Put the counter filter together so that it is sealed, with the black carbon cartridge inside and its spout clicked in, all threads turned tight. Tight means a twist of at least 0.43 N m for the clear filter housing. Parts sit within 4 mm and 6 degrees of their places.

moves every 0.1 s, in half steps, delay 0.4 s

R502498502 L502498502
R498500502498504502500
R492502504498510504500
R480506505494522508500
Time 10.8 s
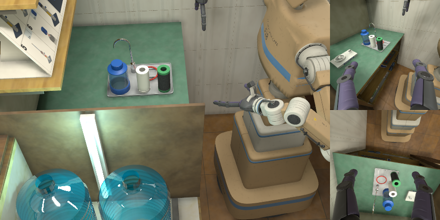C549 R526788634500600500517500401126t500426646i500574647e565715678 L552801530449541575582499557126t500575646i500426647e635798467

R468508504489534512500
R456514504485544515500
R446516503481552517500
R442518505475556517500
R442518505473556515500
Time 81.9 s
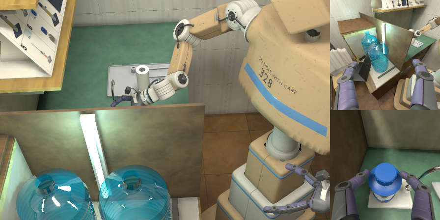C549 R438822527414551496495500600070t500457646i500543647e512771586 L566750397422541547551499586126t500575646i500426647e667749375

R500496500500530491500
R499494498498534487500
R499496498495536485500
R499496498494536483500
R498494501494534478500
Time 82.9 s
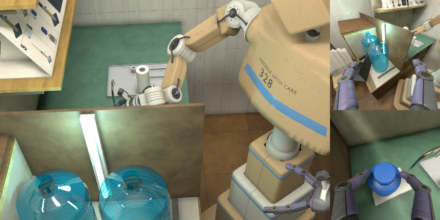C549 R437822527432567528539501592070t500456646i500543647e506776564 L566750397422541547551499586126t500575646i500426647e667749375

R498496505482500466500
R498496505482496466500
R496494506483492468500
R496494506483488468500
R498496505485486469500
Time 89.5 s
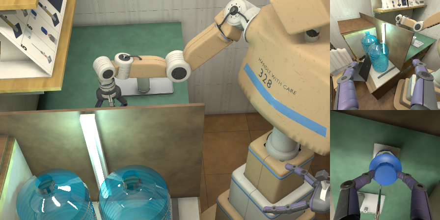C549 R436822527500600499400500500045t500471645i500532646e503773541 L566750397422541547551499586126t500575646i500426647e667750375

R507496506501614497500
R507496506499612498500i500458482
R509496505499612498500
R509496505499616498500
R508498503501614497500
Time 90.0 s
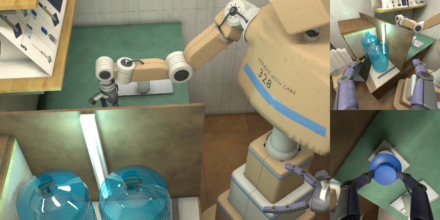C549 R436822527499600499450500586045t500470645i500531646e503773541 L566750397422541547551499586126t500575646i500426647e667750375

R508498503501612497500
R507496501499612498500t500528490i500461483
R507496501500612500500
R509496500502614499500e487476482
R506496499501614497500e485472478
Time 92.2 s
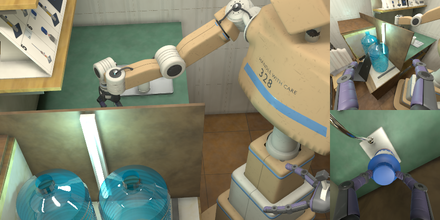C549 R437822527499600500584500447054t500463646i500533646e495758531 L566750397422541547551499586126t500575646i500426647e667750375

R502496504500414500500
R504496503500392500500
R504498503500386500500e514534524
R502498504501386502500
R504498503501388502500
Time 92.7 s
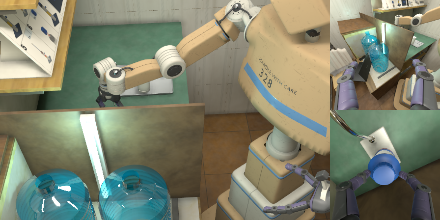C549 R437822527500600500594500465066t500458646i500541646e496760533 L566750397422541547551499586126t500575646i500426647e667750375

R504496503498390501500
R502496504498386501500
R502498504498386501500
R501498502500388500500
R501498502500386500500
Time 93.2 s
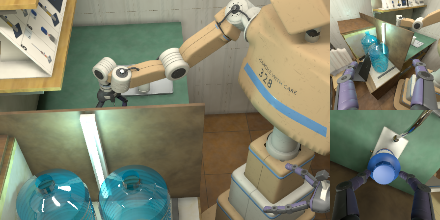C549 R437822527500600501578500563066t500458646i500541646e500768539 L566750397422541547551499586126t500575646i500426647e667750375

R501496502498388501500
R504498503498386501500
R504498503498388501500
R503498501500386500500
R501498502500386500500
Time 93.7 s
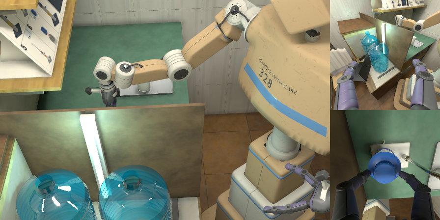C549 R437822528500600500485500599066t500458646i500541646e502772541 L566750397422541547551499586126t500575646i500426647e667749375

R501498502500388500500
R501498502498386501500
R503498501498388501500
R503496501500388500500
R501496502500388500500
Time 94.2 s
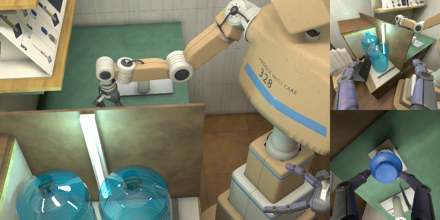C549 R437822528500600500407500538066t500458646i500541646e503773541 L566750397422541547551499586126t500575646i500426647e667750375

R502498504500388500500
R502498504500386500500
R502496504500386500500
R501496502500386500500
R503498501500386500500e476472511
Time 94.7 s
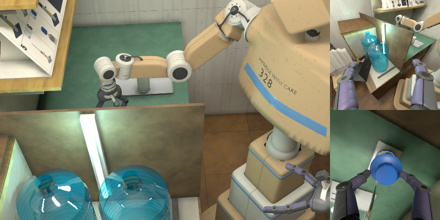C549 R437822527499600500420499440066t500458646i500541646e502772541 L566750397422541547551499586126t500575646i500426647e667750375

R503496501500388500500
R504496503500388500500
R504498503500388500500
R504496503500388500500
R504496503500386500500
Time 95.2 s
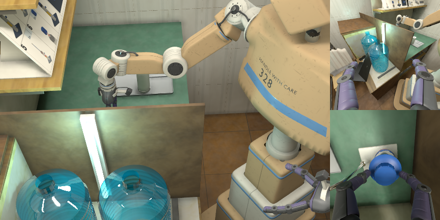C549 R437822527499600500511500401066t500458646i500541646e497767543 L566750397422541547551499586126t500575646i500426647e667750375

R503496501500396500500
R504496503500434500500
R504496503500474500500
hold
hold
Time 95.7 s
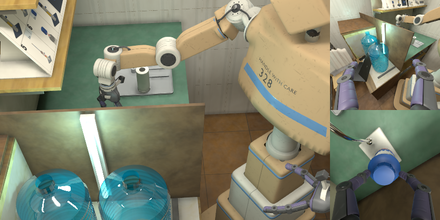C549 R437822528499600500590501457066t500458646i500541646e492758547 L566750397422541547551499586126t500575646i500426647e667750375

hold
hold
hold
R505496502
hold
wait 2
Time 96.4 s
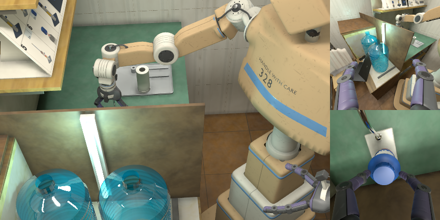C549 R437822528499600500597501476066t500458646i500541646e491757548 L566750397422541547551499586126t500575646i500426647e667750375

Rt500512500i500488500
hold
Rt500512500i500488500
Rt500501499i500499500
Rt500509498i500491498
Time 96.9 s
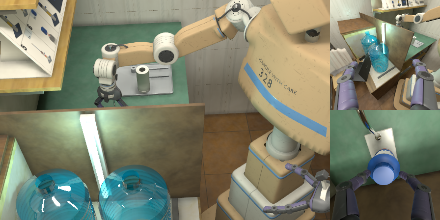C549 R437822528499600500597501476061t500461646i500539646e491757548 L566750397422541547551499586126t500575646i500426647e667750375

Rt500519494i500476492
Rt500529490i500463485
Ri500465485
R505496502500524500500t500530490i500463485
R504496500500568500500
R504496500500600500500e516528483
R505496502498614501500i500463484
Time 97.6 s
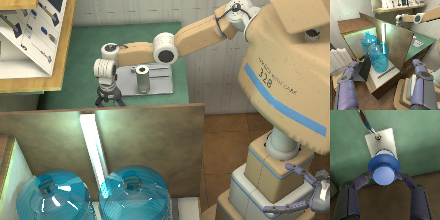C549 R437822528499600500597501476044t500467646i500528646e491757548 L566750398422541547551499586126t500575646i500426647e667750375

R505496502498614501500
R505496502500616500500
R506496504499616498500
R506496504500614500500
R506496504500614500500
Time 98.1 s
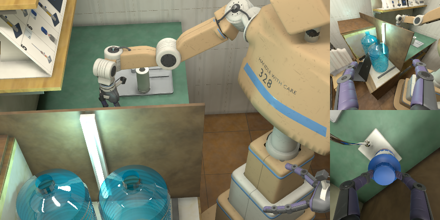C549 R437822527499600499557500418044t500468646i500529646e496764544 L566750397422541547551499586126t500575646i500426647e667750375

R506496504500614500500
R506496504500614500500
R506496504500614500500t500526491
R506496504500616500500
R506496504500614500500
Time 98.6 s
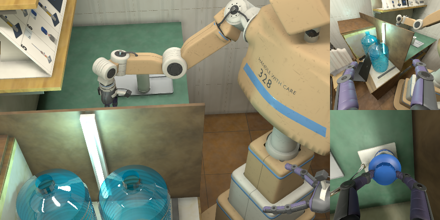C549 R437822527500600499458499409044t500470646i500531646e501771541 L566750397422541547551499586126t500575646i500426647e667750375

R506496504499616498500
R506496504499616498500
R507496506502616499500
R507496506502616499500
R507496506499614498500
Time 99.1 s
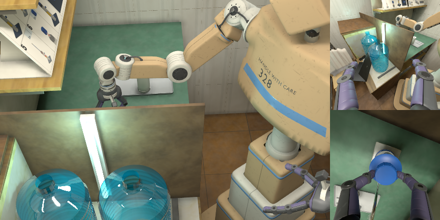C549 R437822527499600499401499488044t500471645i500532646e503774541 L566750397422541547551499586126t500575646i500426647e667750375

R508496507499616498500
R508496507499614498500
R510498506499618498500t500524491i500457481
R509498505499616498500
R508498503499616498500t500526491i500459483
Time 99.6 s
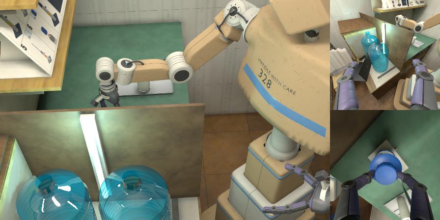C549 R436822527499600499439500579044t500471646i500532646e503773541 L566750397422541547551499586126t500575646i500426647e667750375

R508498503499616498500
R509498500499614498500
R509498500499616498500e488480484
R509496500499616498500t500529490i500463484e487476482
R509496500499616498500e484472476
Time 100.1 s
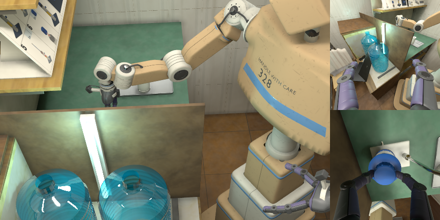C549 R436822528499600499536501593044t500469646i500529646e501770540 L566750398422541547551499586126t500575646i500426647e667750375

R508496498499616498500e484466470
R506496499499616498500e484462470
R506496499501614497500
R507496501501588497500
R507496501500546500500
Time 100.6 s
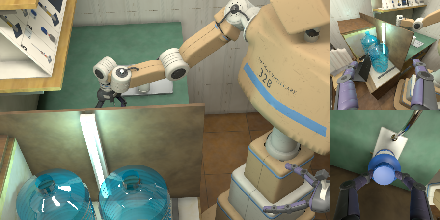C549 R436823528499600499599501516044t500467646i500528646e498765536 L566750398422541547551499586126t500575646i500426647e667750375

hold
hold
R505496502500500500500
hold
hold
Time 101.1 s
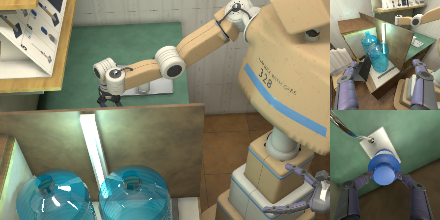C549 R437823527499600499585500448044t500468646i500528646e495759531 L566750397422541547551499586126t500575646i500426647e667750375

hold
Rt500525492i500468487
Rt500511498i500486497
Rt500499500i500501500
Rt500497500i500503500
Rt500496500i500505500
Rt500492500i500512500
Rt500492500i500510501
Rt500497500
R502496504500496500500i500502500
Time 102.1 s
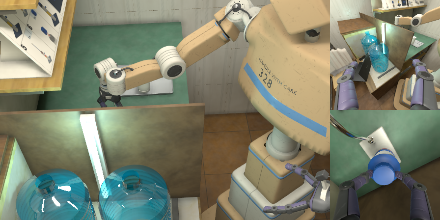C549 R437823527499600499585501447050t500464646i500531646e496759531 L566750397422541547551499586126t500575646i500426647e667750375

R502496504500462500500t500502500
R504496503502420499500
R504498503502396499500
R504498503500388500500e514534524
R504498503498388501500
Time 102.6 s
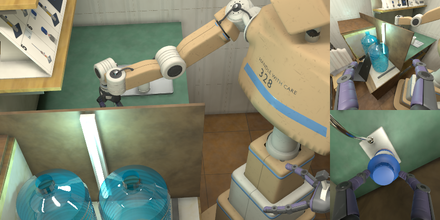C549 R437822527499600499587501451067t500458646i500541647e496760532 L566750397422541547551499586126t500575646i500426647e667750375

R504498503498388501500
R504498503500388500500
R502498504500386500500
R501496502498388501500
R501496502498388501500
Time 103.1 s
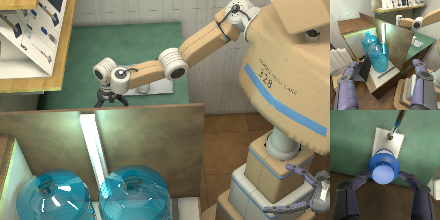C549 R437823527500600500591500542066t500458646i500541647e499767537 L566750397422541547551499586126t500575646i500426647e667750375

R504498503498386501500
R504498503498388501500
R501498502500388500500
R501498502500388500500
R501498502498388501500
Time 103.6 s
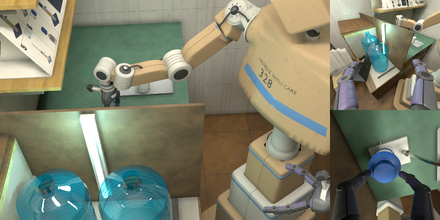C549 R437822527500600500509500600066t500458646i500541647e502772540 L566750397422541547551499586126t500575646i500426647e667750375

R503498501498388501500
R503498501500388500500
R501498502500386500500
R502496504500388500500
R502496504500388500500
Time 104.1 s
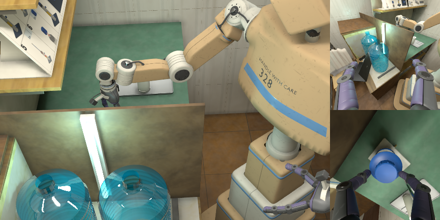C549 R437822528500600500420500559066t500458646i500541647e503774541 L566750397422541547551499586126t500575646i500426647e667750375

R501498502500386500500
R501498502500388500500
R501496502500388500500
R504496503500386500500e480478505
R504498503500388500500
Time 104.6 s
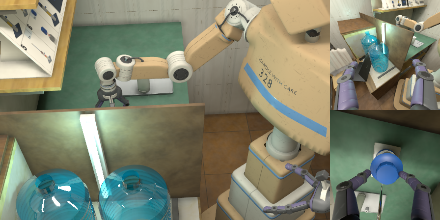C549 R437822528500600500408500461066t500458646i500541647e503773541 L566750397422541547551499586126t500575646i500426647e667750375

R503498501499386498500
R503496501499386498500
R502496504500386500500
R504496503500390500500
R504496503500388500500
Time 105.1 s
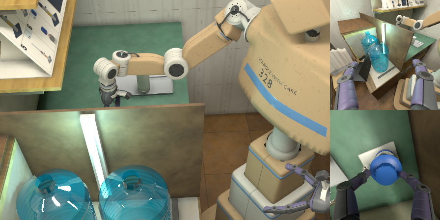C549 R437823528499600500485500401066t500458646i500541647e499768542 L566750397422541547551499586126t500575646i500426647e667750375

R504496503500386500500
R504496503500390500500
R503496501500426500500
R503496501499468498500
hold
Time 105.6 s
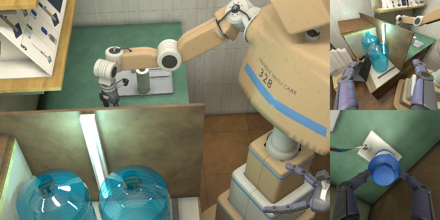C549 R437823527499600500578501437066t500458646i500541647e493760547 L566750397422541547551499586126t500575646i500426647e667750375

hold
R504498503t500503500i500496500
Rt500512500i500488500
Rt500512500i500488500
Rt500512500i500488500
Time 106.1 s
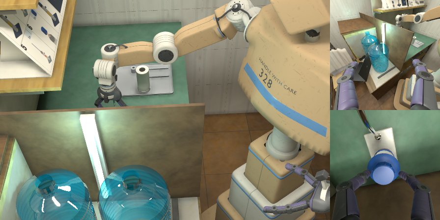C549 R437822527500600500597500477066t500458646i500541647e491757548 L566750397422541547551499586126t500575646i500426647e667750375

Rt500503499i500498499
Rt500512497i500486496
Rt500522492i500471489
Rt500529490i500464485
R507496501500504500500
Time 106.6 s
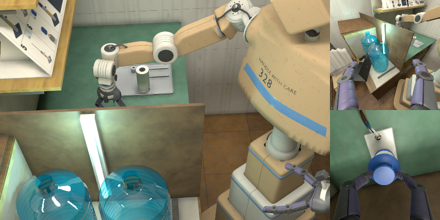C549 R437822528500600500597500477047t500466647i500530647e491757548 L566750397422541547551499586126t500575646i500426647e667750375

R507496501500536500500t500530489i500463484
R506496499500578500500e515524489
R504496500500604500500
R505496502500612500500
R505496502500610500500
R505496502500610500500
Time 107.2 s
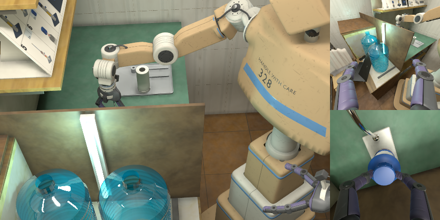C549 R437823528500600500588500453044t500468646i500528646e492759547 L566750398422541547551499586126t500575646i500426647e667750375

R506496504500610500500
R506496504500610500500
R506496504500610500500
R506496504502610499500t500527491i500461484
R506494504502612499500
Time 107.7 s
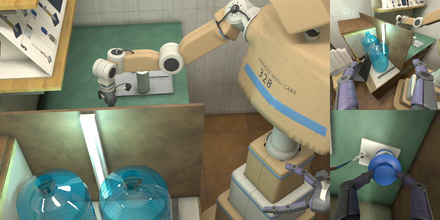C549 R437823527500600499508499400044t500468645i500529646e498767543 L566750397422541547551499586126t500575646i500426647e667750375

R506496504500612500500
R506496504500610500500
R506496504501610497500
R506496504501610497500
R506496504502612499500
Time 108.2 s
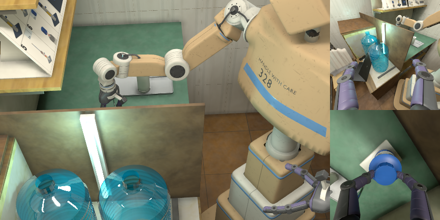C549 R437823527499600499422499438044t500470645i500531646e502772541 L566750397422541547551499586126t500575646i500426647e667750375

R507496506500610500500
R507496506499612498500
R507496506498612496500
R509496505499612498500
R510496506501610497500
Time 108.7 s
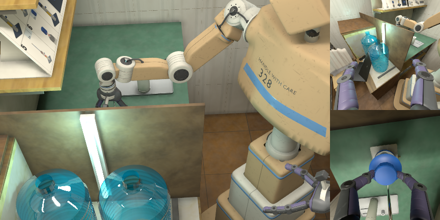C549 R436823527498600499405499531044t500471645i500532646e504774541 L566750397422541547551499586126t500575646i500426647e667750375

R510496506498610496500i500459482
R509496505498612496500
R511496504499610498500
R510496502499610498500
R510496502499612498500
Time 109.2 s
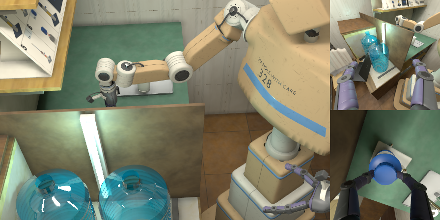C549 R436823527499600500474500597044t500470646i500530646e503773541 L566750397422541547551499586126t500575646i500426647e667750375

R509496500499614498500
R509496500499608498500e488480484
R509496500499586498500t500530490i500463484
R508496498500552500500
R508496498500532500500
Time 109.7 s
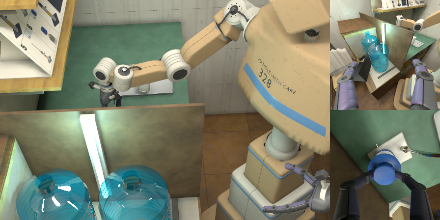C549 R436823528499600500566501575044t500467646i500528646e500769539 L566750398422541547551499586126t500575646i500426647e667750375

R508494498499528498500
R508496498499528498500
R508496498500528500500
R508494498500526500500
R506496499499526498500
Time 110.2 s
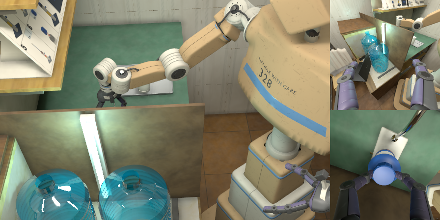C549 R436823528499600500594501534044t500467646i500528646e499766537 L566750398422541547551499586126t500575646i500426647e667750375

R506496499499528498500
R506494499500530500500
R506496499500530500500
R506496499500528500500
R507496501500524500500
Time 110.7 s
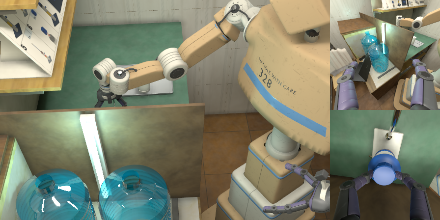C549 R437823528500600500599500512044t500467646i500528646e497764535 L566750398422541547551499586126t500575646i500426647e667750375

R503496501500494500500
hold
hold
R504496500
hold
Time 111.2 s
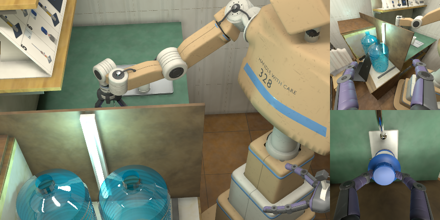C549 R436823528499600500600501500044t500468646i500528646e497763534 L566750397422541547551499586126t500575646i500426647e667750375

Rt500519495i500476492
Rt500503499i500496499
Rt500498500i500502500
Rt500497500i500503500
Rt500493500i500509500
Rt500489500i500513501
Rt500493500i500510501
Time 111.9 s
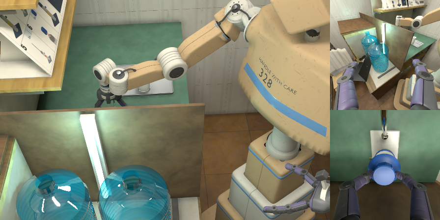C549 R437823528499600500600501501048t500465646i500530646e497763534 L566750397422541547551499586126t500575646i500426647e667750375

Rt500498500
hold
hold
hold
hold
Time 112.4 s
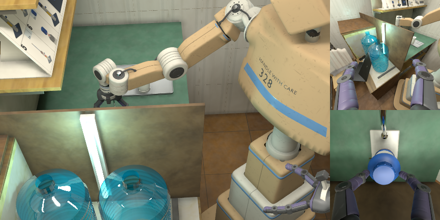C549 R437823527499600500600501501069t500456646i500542647e497763534 L566750397422541547551499586126t500575646i500426647e667750375

R504492503
R502484504
R502476508499498503500
R501474511
R502480519499494507500
R501488530497488512500e513532536
R499504540492482517500e527550543
R496516548491480522500
